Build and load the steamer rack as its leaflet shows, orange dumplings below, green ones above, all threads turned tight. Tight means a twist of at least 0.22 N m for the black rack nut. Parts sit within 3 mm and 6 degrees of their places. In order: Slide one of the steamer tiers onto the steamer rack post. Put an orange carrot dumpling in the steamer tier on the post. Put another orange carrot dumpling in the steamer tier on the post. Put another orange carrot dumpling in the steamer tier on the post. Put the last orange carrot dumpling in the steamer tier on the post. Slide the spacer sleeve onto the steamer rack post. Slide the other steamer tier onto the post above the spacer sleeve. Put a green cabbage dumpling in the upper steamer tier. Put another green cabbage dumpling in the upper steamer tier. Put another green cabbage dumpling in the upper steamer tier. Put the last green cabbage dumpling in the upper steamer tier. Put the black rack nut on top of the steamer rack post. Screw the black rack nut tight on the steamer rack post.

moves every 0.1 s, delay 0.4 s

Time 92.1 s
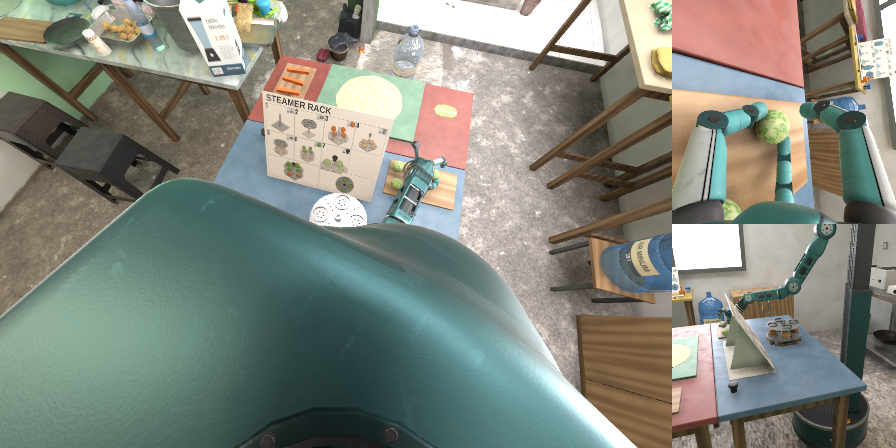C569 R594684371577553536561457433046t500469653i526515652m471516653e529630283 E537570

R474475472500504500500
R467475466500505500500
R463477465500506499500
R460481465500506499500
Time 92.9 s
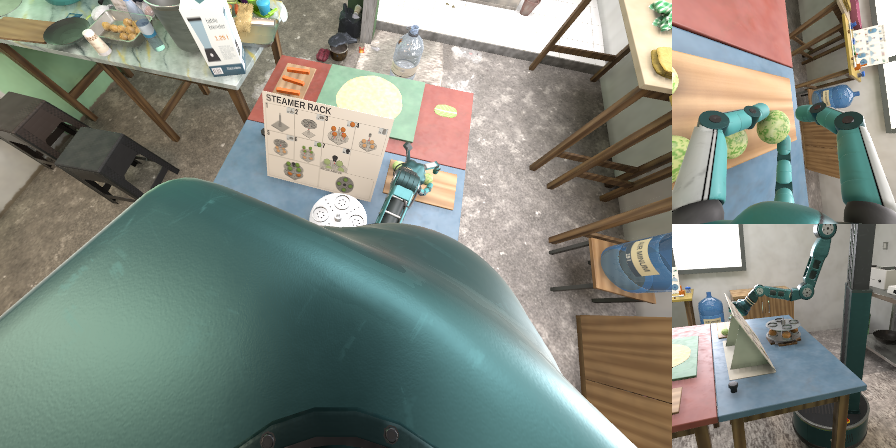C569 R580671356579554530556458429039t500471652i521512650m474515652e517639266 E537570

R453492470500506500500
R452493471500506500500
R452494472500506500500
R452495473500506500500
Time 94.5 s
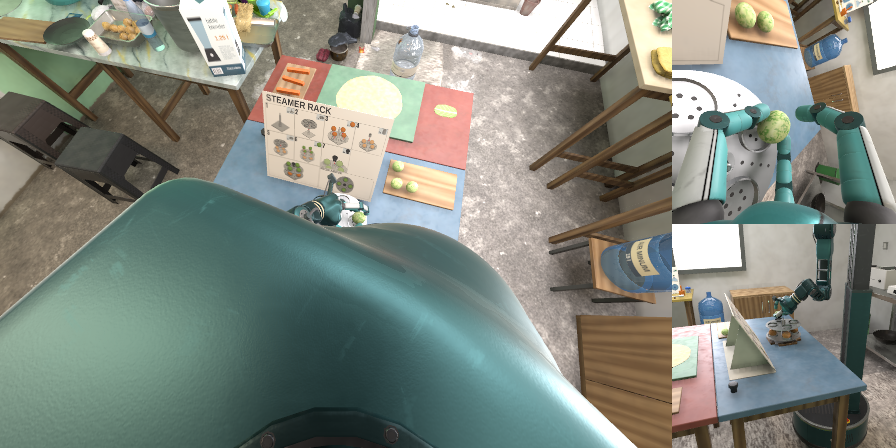C569 R518661316584553509535458416038t500472652i521512650m474515652e509642242 E537570

hold
hold
hold
R500503500
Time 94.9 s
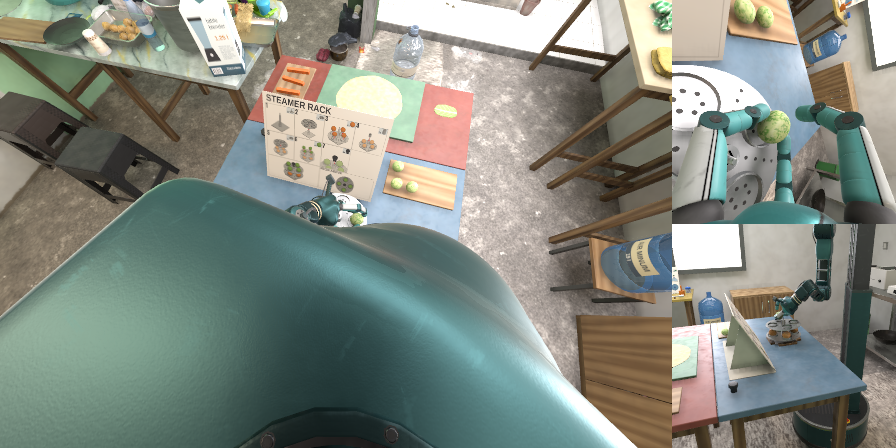C569 R517662315584553507534458416038t500472652i521512650m474515652e509642243 E537570

R500507499m504498499
R501508499t500501500m501499500
R500507499t500499500i501500500m499500500
R500504500t500498500i501501500m499501500
R500501500501500500500t500498500i502501500m498501500
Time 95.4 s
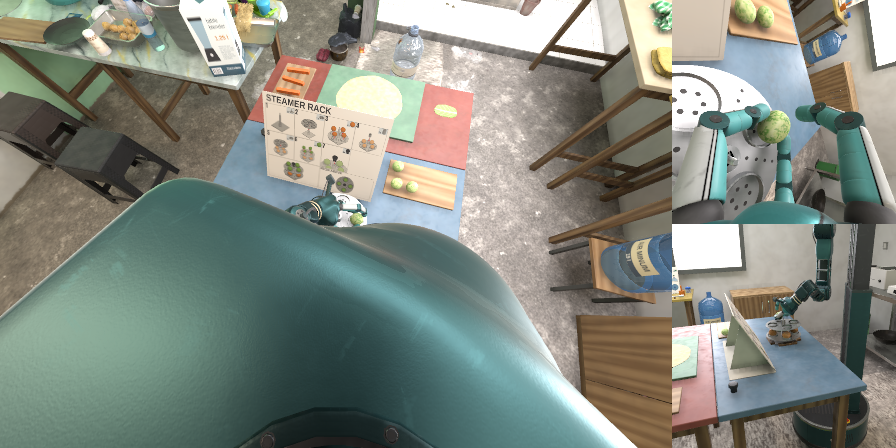C569 R517662315584553507534458416038t500472652i521512650m474515652e509642243 E537570

Rt500498500i503502500m498501500
R500500500t500494500i506503501m495503500
Rt500493500i508505502m494503500
Rt500494500i508505502
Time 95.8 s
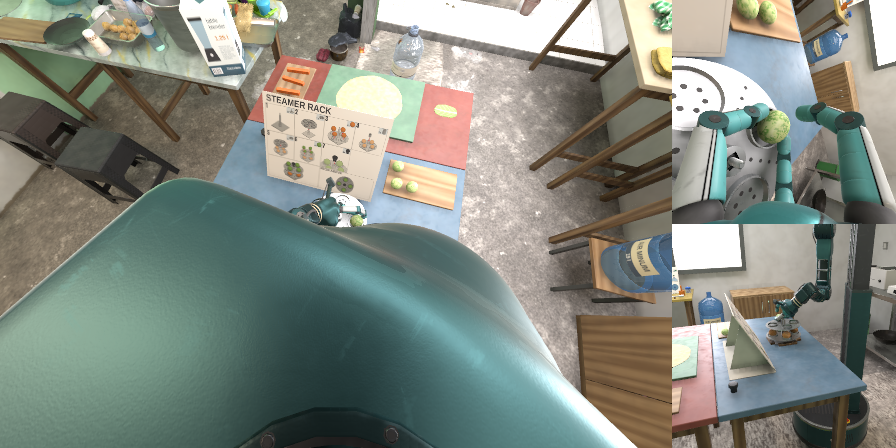C569 R517665315585553507534458416040t500470652i522513650m473515652e509642242 E537570

Rm497502500
Rm498501500
R500496500i502501500m498501500
R500489500
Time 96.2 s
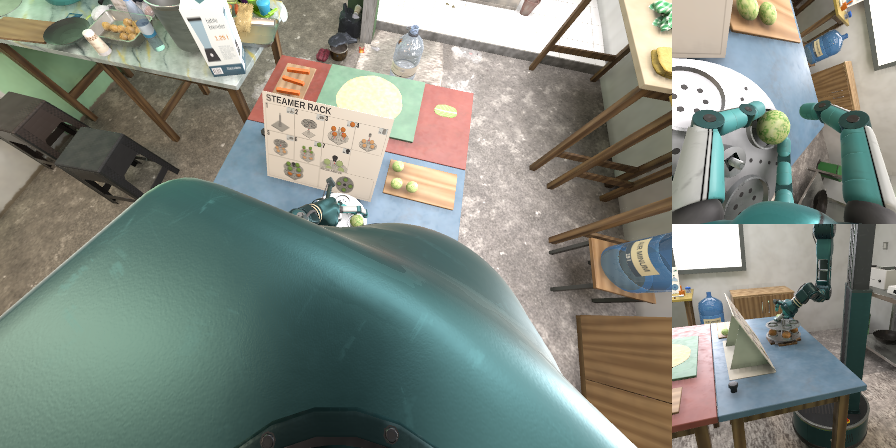C569 R517665315584553507534458416052t500464652i527516651m469518652e510642242 E537570

R501484500m501500500
R503485501500500501500
R510489503499500503500
R520495506499500505500
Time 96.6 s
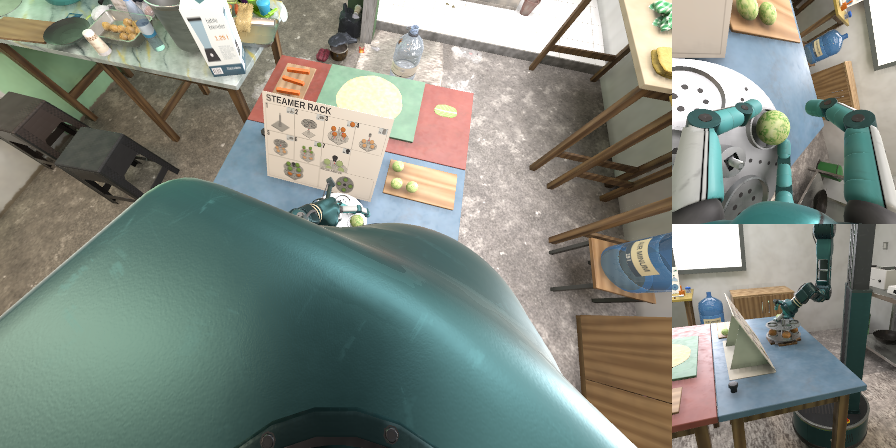C569 R517665315584553507533458416060t500461652i532519652m466519652e509642242 E537570

R531501511499499506500
R540506517499499507500
R544509522500499507500
R544512526500499506500
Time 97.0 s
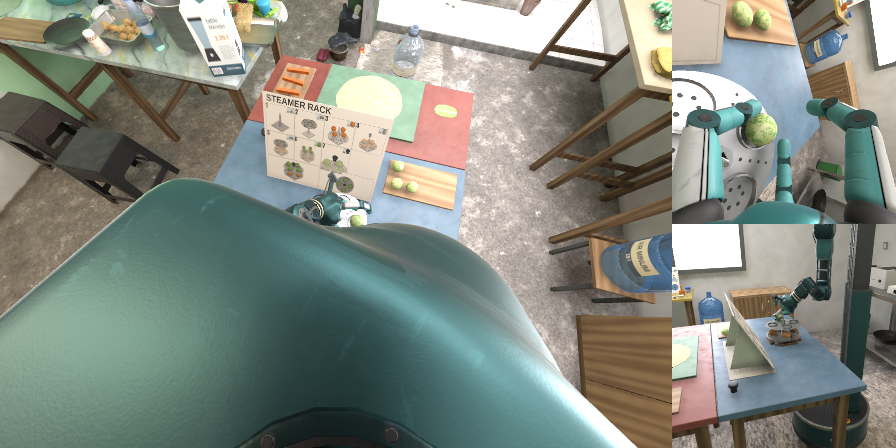C569 R519659315583555507535459416060t500461652i533519652m466519652e509642243 E537570

R542513529500499506500
R541513531500498506500
R539514533500498506500
R537515535499499505500
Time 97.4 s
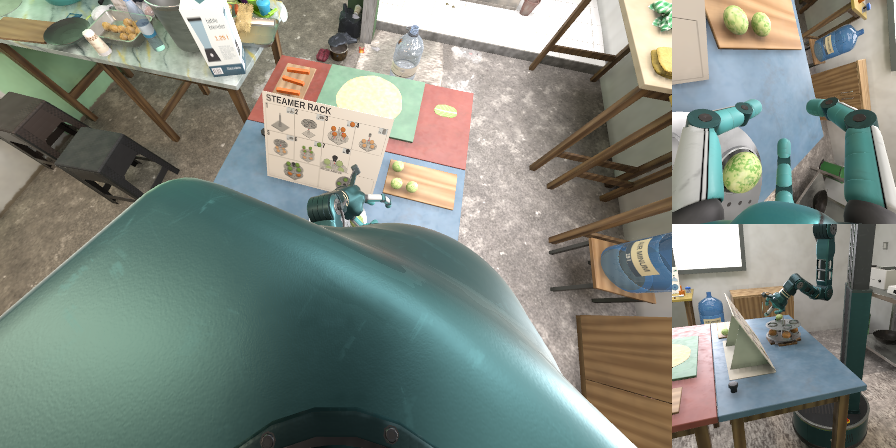C569 R532660321578562507538460417060t500461652i534519652m467519652e508642243 E537570

R535515537499499505500
R533516538500499505500
R529516536500499505500
R524515531500499504500
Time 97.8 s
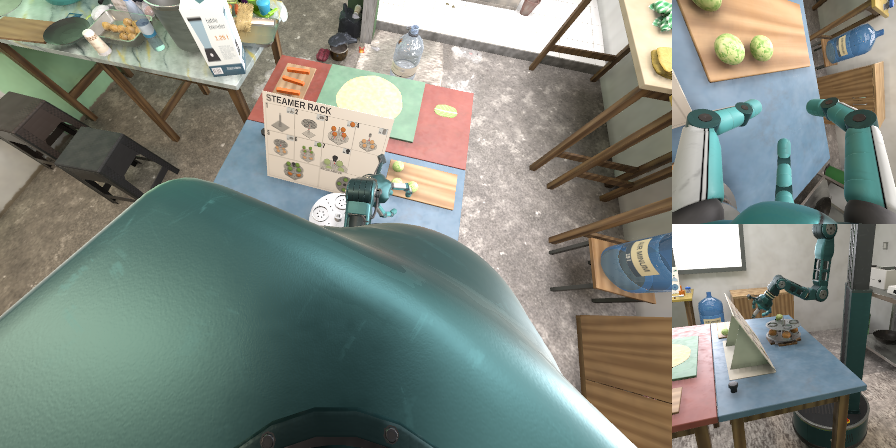C569 R551667334572569507543464417060t500461652i534519652m467519652e509641253 E537570

R517512523500499503500
R511509514500499502500
R505506508
R502504503
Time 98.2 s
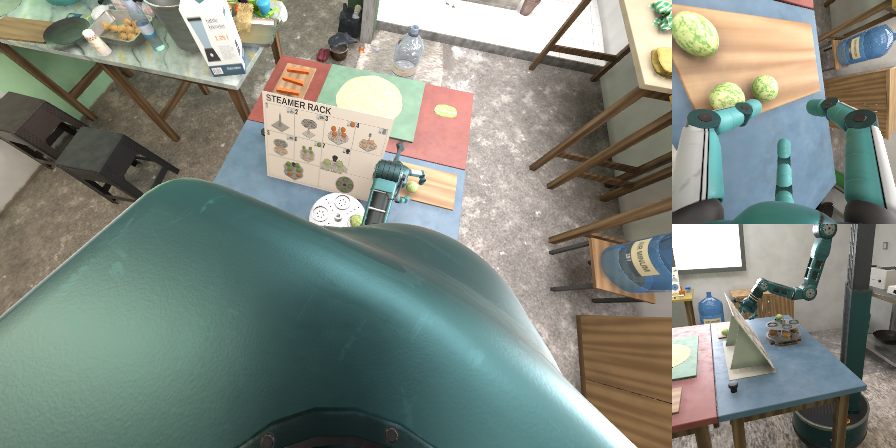C569 R563673348567574507546466418060t500461652i534519652m467519652e515638269 E537570

R501502501
hold
R500501500
hold
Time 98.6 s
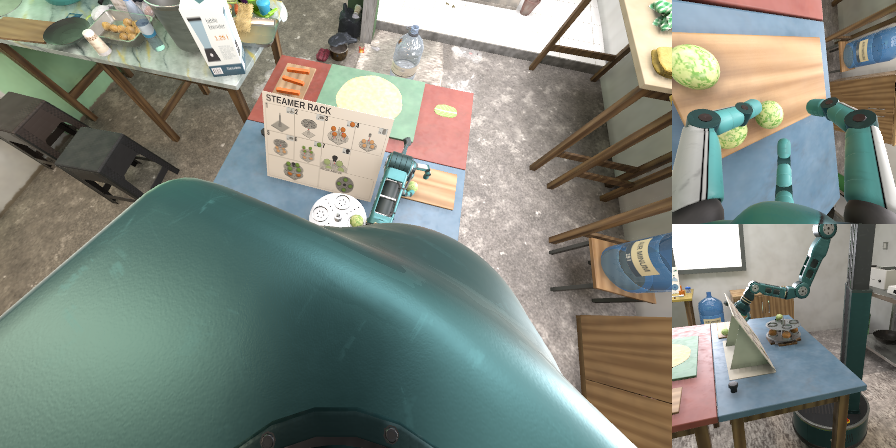C569 R570678356564576507548467419060t500461652i534519652m467519652e519635276 E537570

hold
hold
R504507500
R508513501501500501500t500502500i498499500m502499500
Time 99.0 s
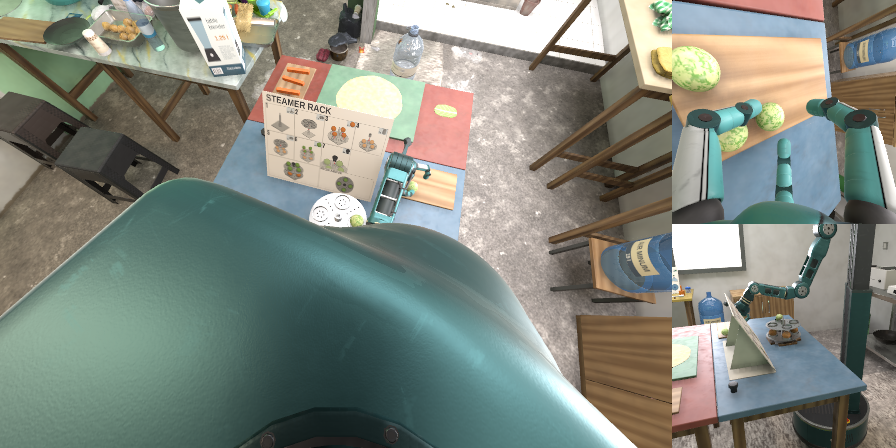C569 R571678357564576507548467419060t500461652i534519652m467519652e519635276 E537570

R509515501i497498499m504498499
R507513501t500504499i495497499m505497499
R504508500t500504500i497498500m503498500
R502503500t500504501i497498501m503498501
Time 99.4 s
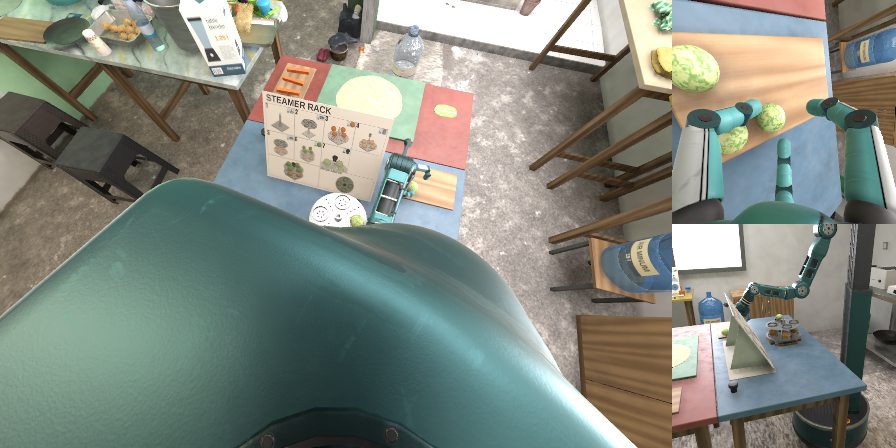C569 R572680357564576507548467419060t500461652i534519652m467519652e519635277 E537570

Rt500503501i497498501m503498501
Rt500499500i496498500m499500500
Ri496498500
Rt500505499i497498499m505497499
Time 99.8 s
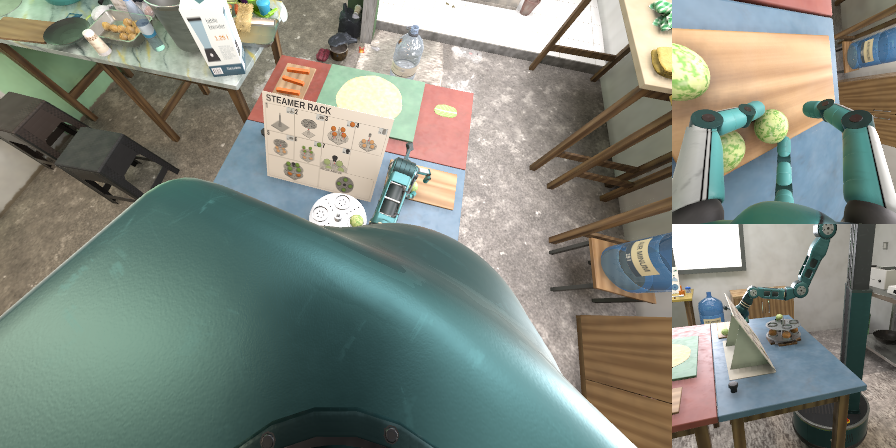C569 R574685357564577508548468418051t500466652i529517652m471517652e521635277 E537570

R500499500t500507498i496498498m508496498
R497493498501498498500
R494485494502496496500
R487476487503494495500t500505499
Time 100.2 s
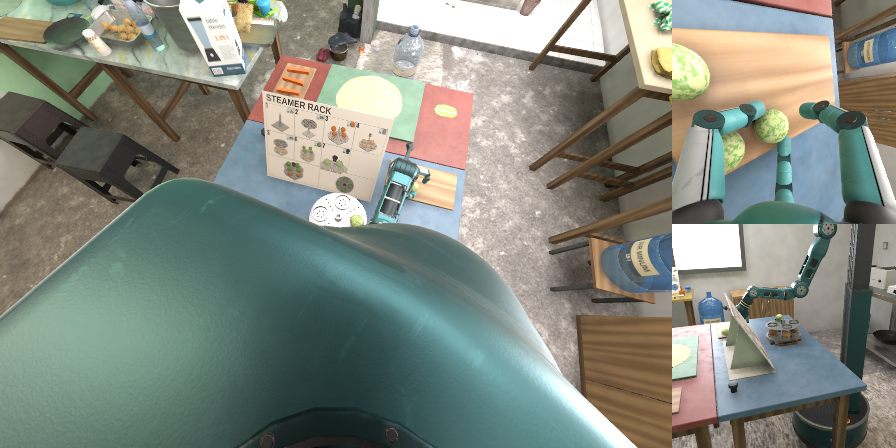C569 R574685357563577508548469418048t500466652i525515652m471517652e521634277 E537570

R481469482504493493500
R473467478505491491500
R467468478505489491500
R462473479503488491500
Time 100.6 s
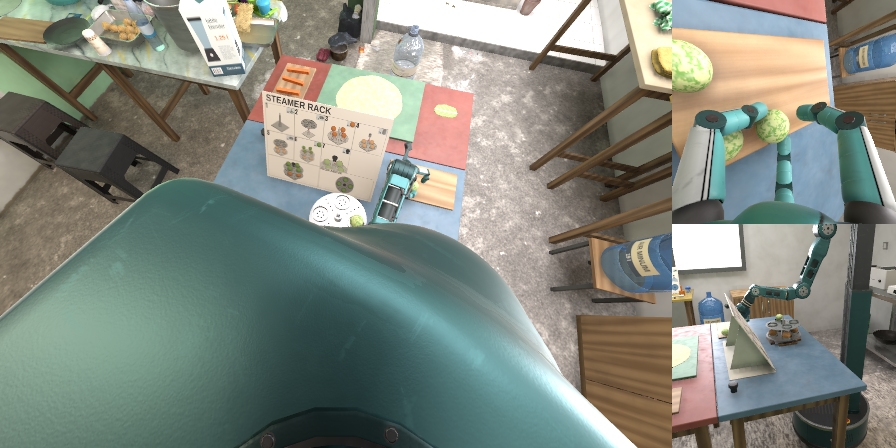C569 R572680355566574512550468420042t500469652i522513650m473516652e519636274 E537570

R458478481502488492500
R454484484500488494500
R451488487498488497500
R450493490496487500500
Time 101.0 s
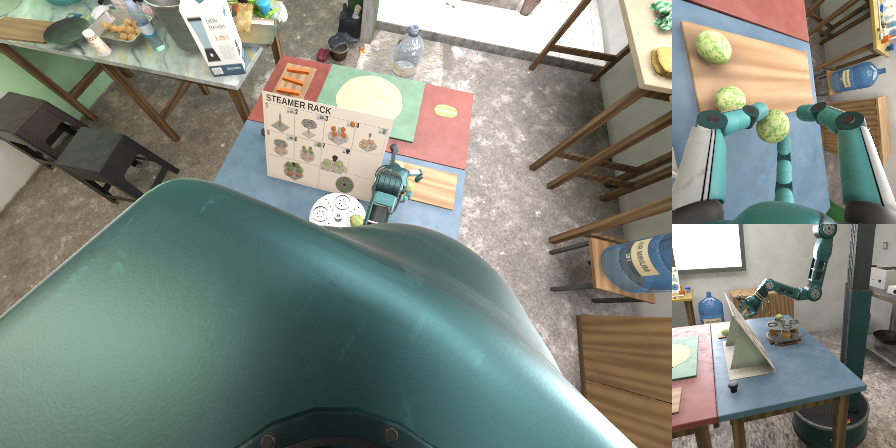C569 R561667347571565527558468425041t500470652i522513650m473515652e512640260 E537570

R450497492495487503500
R451499493494488505500
R453500493493489506500
R459501494493491506500
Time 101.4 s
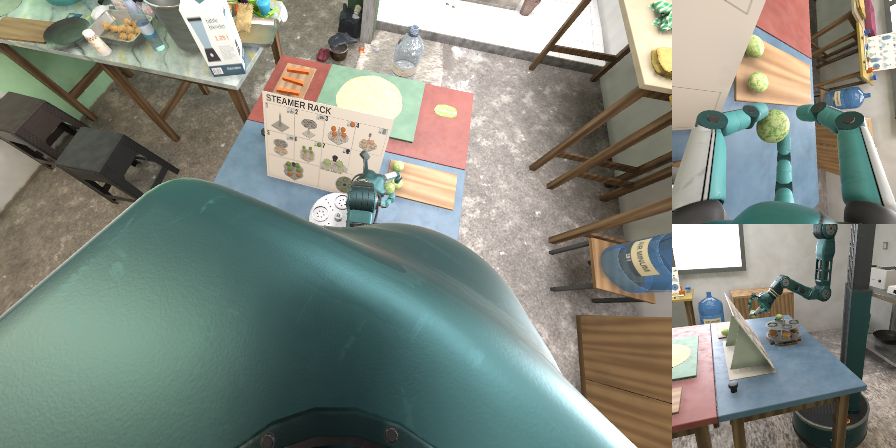C569 R544661342570560538566463435040t500470652i522513650m474515652e508642247 E537570

R466501495494493506500
R470501495495494506500
R475501494496494506500
R482502494497496505500
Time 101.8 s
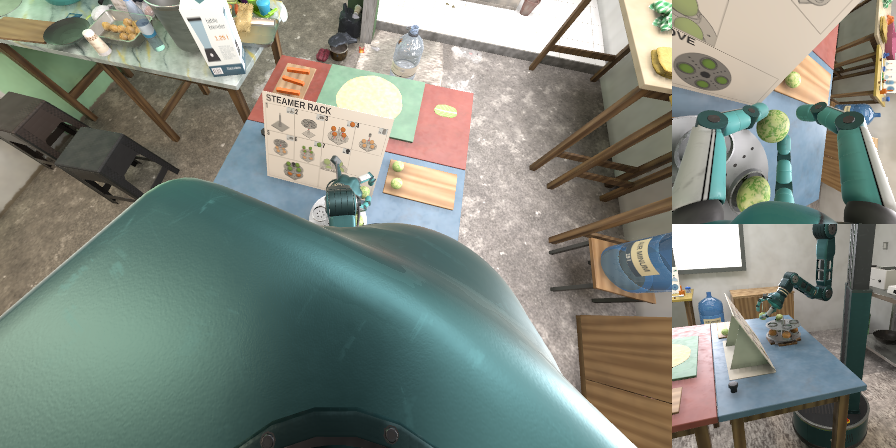C569 R523660338560567544579463451040t500470652i522513650m474515652e508642244 E537570

R489503495498498503500
R494503497
R498503499499499501500
hold
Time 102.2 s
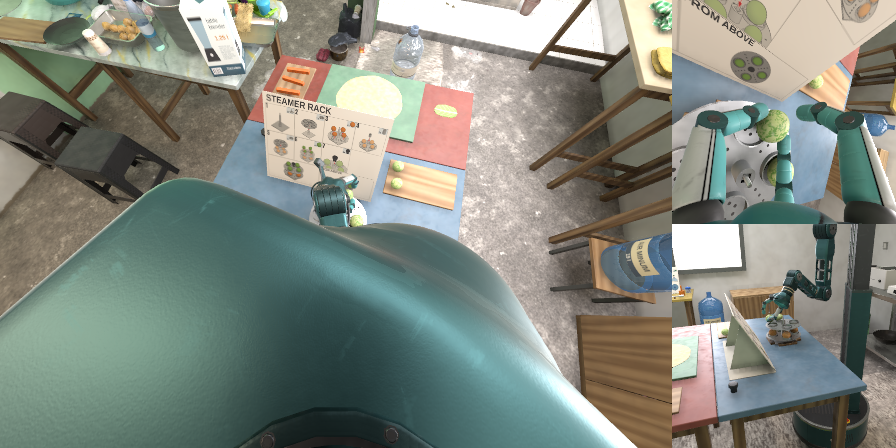C569 R509660335549575545586467462040t500470652i522513650m474515652e507642245 E537570

R500501500
hold
hold
R500500500
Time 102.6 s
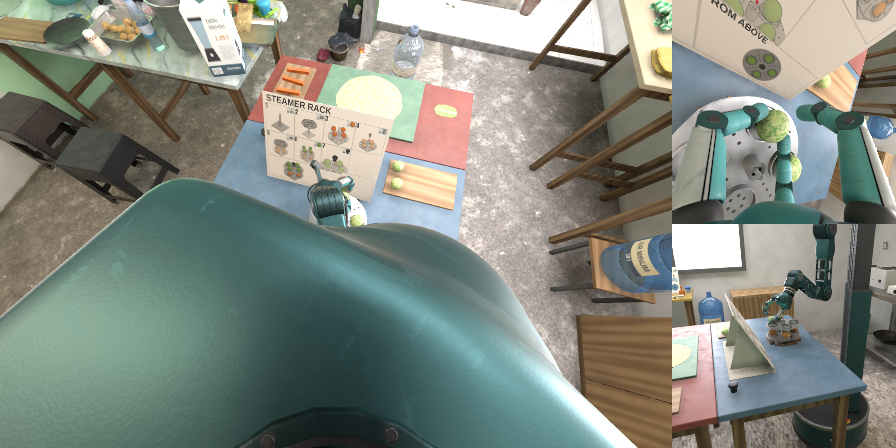C569 R507662334547577544587468464040t500470652i522513650m474515652e507642245 E537570

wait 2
R500503500
R500506499m504498499
R500507499t500501500m501499500
R500506500t500499500m499500500
R500504500t500499500i501501500m499501500
R500502500501500500500t500498500i502501500m498501500
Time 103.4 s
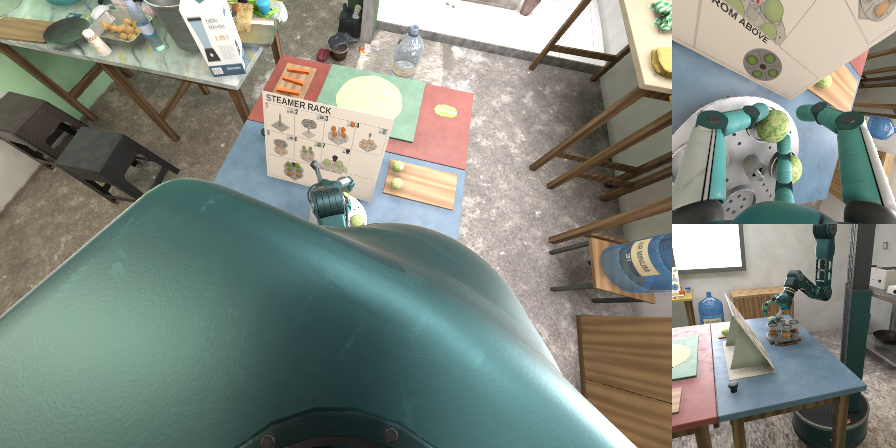C569 R507662334546577544588468464040t500470652i522513650m475515652e507642245 E537570

Rt500497500i503502500m498501500
Rt500494500i507504501m495503500
Rt500494500i508505501m495503500
Ri507504501
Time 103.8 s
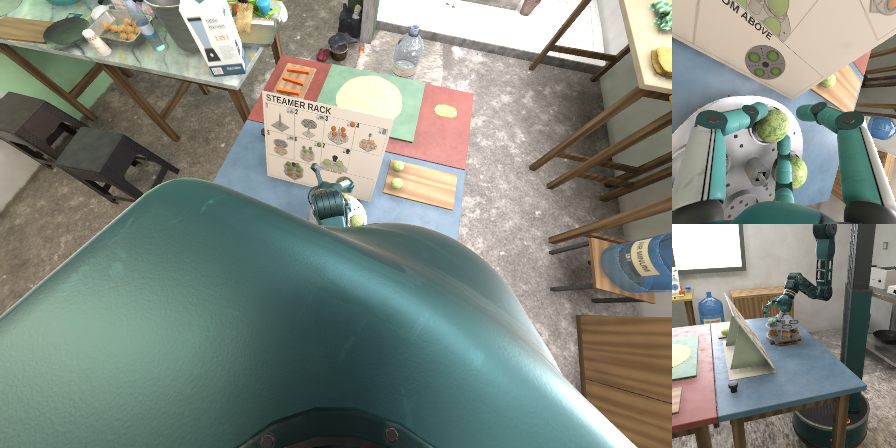C569 R507665334546577544588468464042t500469652i522513650m473515652e508642243 E537570

hold
R500497500i503502501m499501500
R500489499
R501483500
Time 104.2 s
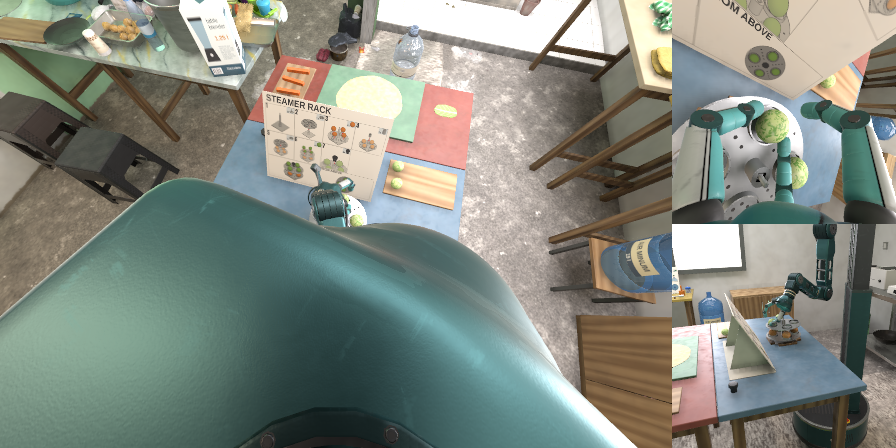C569 R507665334546576545588468464054t500463652i529516651m469518652e508642243 E537570

R504484502500499500500
R511488506501496499500
R523493511503492498500
R536498514505488497500
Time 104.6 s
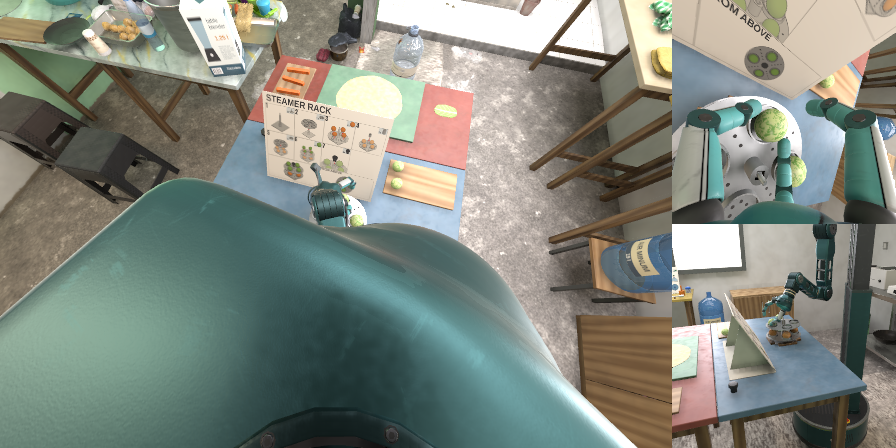C569 R507663334546576545588468464060t500461652i533519652m467519652e508642244 E537570

R547504514506485497500
R552509513507483496500
R553513513508483495500
R553515514508483495500
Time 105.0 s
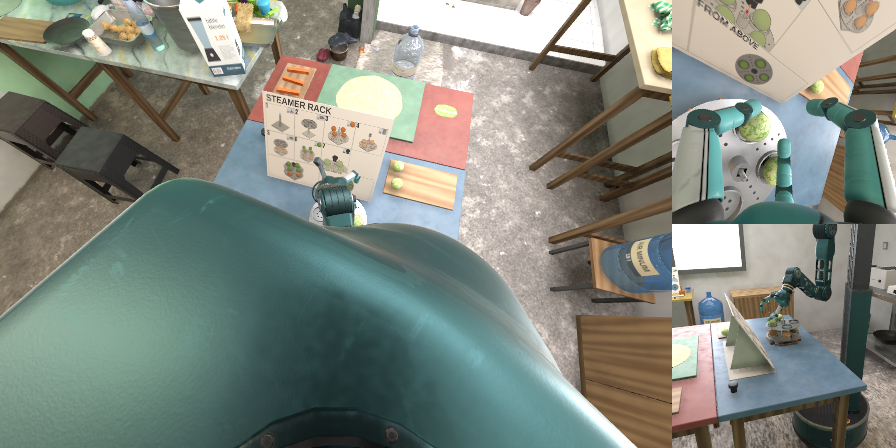C569 R511658337544575549589468468060t500461652i533519652m467519652e508642246 E537570

R552518517507483495500
R548519519507483496500
R540518521506485496500
R531516519504489497500
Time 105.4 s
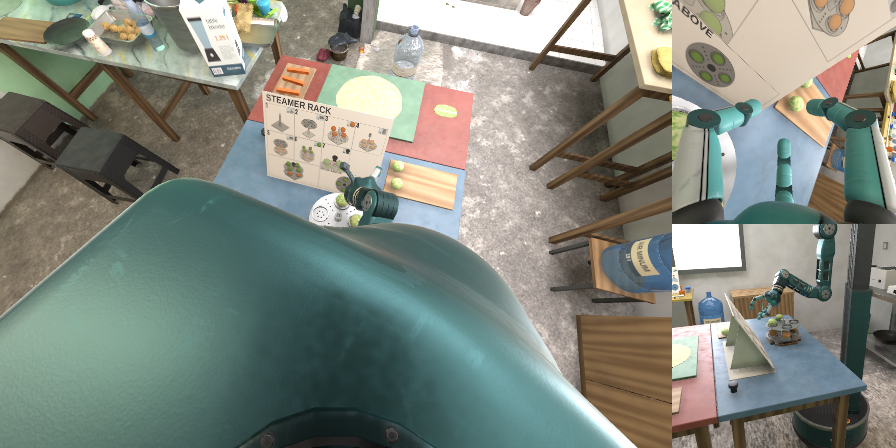C569 R532661343535567565593466486060t500461652i534519652m467519652e508642246 E537570

R519512515503493497500
R510508510502496498500
hold
R501501501
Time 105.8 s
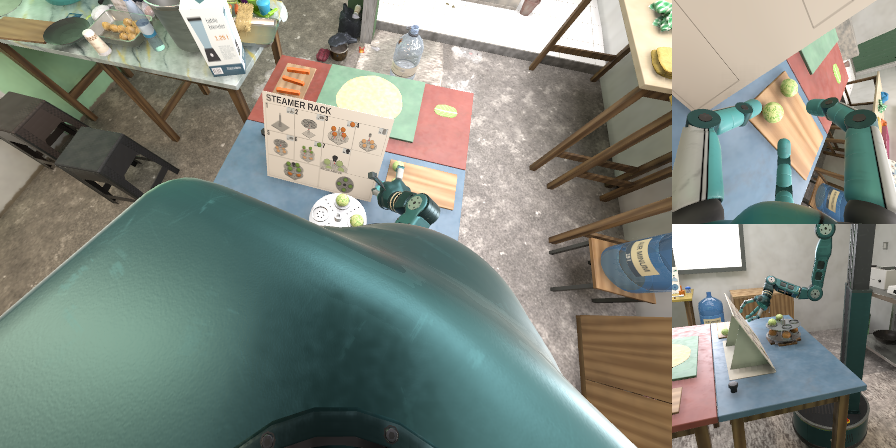C569 R551668351521559578592461505060t500461652i534519652m467519652e515641255 E537570

hold
hold
R500501500
R500507500e500507501
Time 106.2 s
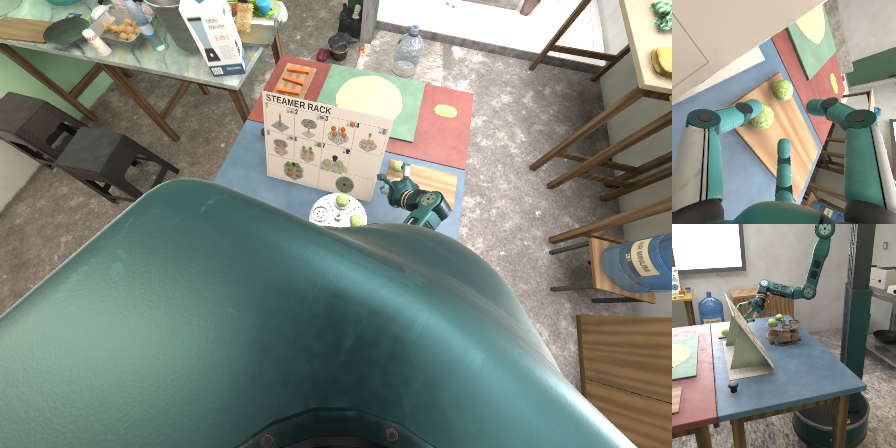C569 R557672356516555582590459510060t500461652i534519652m467519652e521639260 E537570

R500515500e501515501
R500519500e501520501
R500517500e500518501
R500510500e500512500
hold
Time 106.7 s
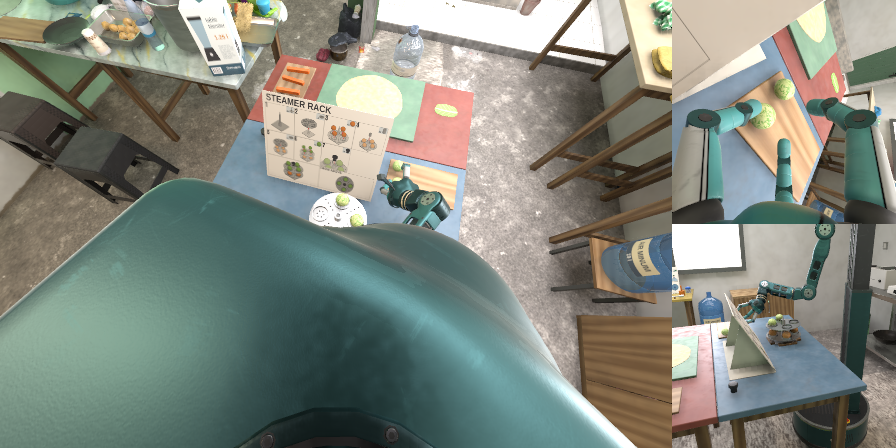C569 R557673356516556581590458510060t500461652i534519652m467519652e521638260 E537570

hold
hold
hold
R501505507
